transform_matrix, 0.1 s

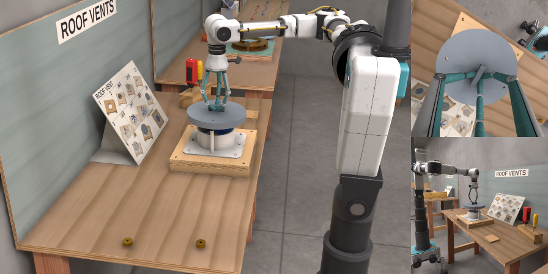R 458 -532 195, 0 0 -100, -3 100 0, 7, tips 0 -17 198, 5 3 197, -4 4 197. Base. Camera 134 1033 850, 20 -88 -43, -97 -23 0
matrix: -1.000 -0.031 0.001 0.458 -0.031 1.000 0.005 -0.532 -0.002 0.005 -1.000 0.195; gripper: 0.007; thumb: 0.000 -0.017 0.198; index: 0.005 0.003 0.197; middle: -0.004 0.004 0.197
base: 0.000 0.000 0.000

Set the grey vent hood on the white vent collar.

matrix: -0.999 -0.040 -0.003 0.458 -0.040 0.999 -0.002 -0.534 0.003 -0.002 -1.000 0.187; gripper: 0.022; thumb: 0.000 0.015 0.184; index: -0.004 -0.018 0.189; middle: 0.005 -0.018 0.189
